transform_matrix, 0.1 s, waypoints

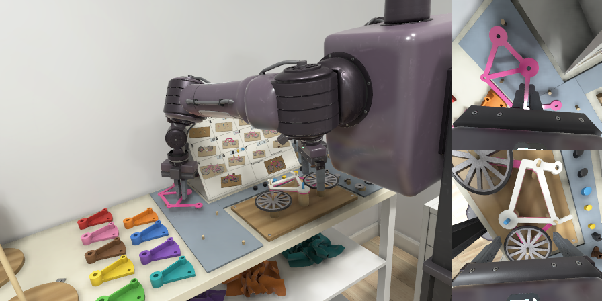R 374 -77 876, -1 0 -100, 92 -39 -1, 110. L 639 262 844, 2 10 -99, -71 -70 -9, 9. Base. Camera -305 587 1376, 81 -44 -37, -52 -84 -13
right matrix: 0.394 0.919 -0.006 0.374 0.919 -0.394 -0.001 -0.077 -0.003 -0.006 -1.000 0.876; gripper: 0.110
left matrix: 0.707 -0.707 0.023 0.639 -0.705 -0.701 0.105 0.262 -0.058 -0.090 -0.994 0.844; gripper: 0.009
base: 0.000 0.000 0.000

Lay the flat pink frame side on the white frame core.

right matrix: 0.386 0.922 -0.001 0.374 0.922 -0.386 -0.002 -0.092 -0.003 0.000 -1.000 0.910
left matrix: 0.706 -0.708 0.024 0.639 -0.706 -0.701 0.101 0.262 -0.055 -0.088 -0.995 0.844; gripper: 0.000
